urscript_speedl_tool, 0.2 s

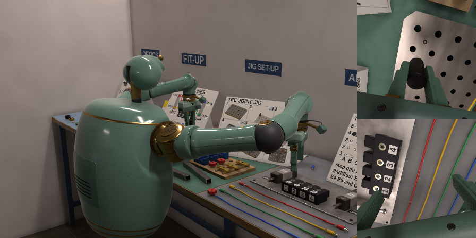R 398 535 1424, 0 100 -1, -44 0 -90, 110. L 37 553 2066, 1 100 0, -81 0 -59, 25. Base. Camera 707, -1 25 97, 100 4 0

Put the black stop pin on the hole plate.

speedl(in_tool([0.000, 0.000, 0.000, 0.00, 0.00, 0.00]), a=5) # right
rq_move(0) # right
speedl(in_tool([-0.258, 0.044, -0.002, 0.00, 0.00, 0.00]), a=5) # left
rq_move(252) # left
set_base([0.000, 0.000, 0.00])
